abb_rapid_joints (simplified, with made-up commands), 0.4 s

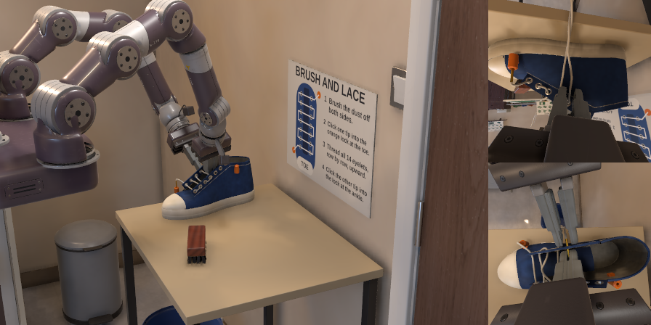R joints -12 55 0 103 81 25 -156, 504 0 110, 17 46 -87, 98 -2 19, 2. L joints 3 48 38 71 76 53 15, 506 43 104, 11 -77 -63, 98 -2 20, 12. Torso joints 792. Base. Camera -353 -1557 782, 50 80 -35, 85 -53 -1
T_ROB_R: MoveAbsJ [-12.0,55.5,0.5,102.8,81.0,24.9,-156.0], v10, fine, tool0;
T_ROB_R: g_MoveTo 1.9;
T_ROB_L: MoveAbsJ [3.4,47.6,37.7,70.9,76.0,52.7,15.1], v10, fine, tool0;
T_ROB_L: g_MoveTo 12.1;
Set_torso [792.1];
Set_base [0.0,0.0,0.0];

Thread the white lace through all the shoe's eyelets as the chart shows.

T_ROB_R: MoveAbsJ [-13.5,55.3,-1.1,103.5,74.2,21.6,-148.6], v20, fine, tool0;
T_ROB_R: g_MoveTo 0.0;
T_ROB_L: MoveAbsJ [3.7,47.1,37.6,71.3,75.6,52.9,15.3], v10, fine, tool0;
Set_base [0.1,0.2,0.0];
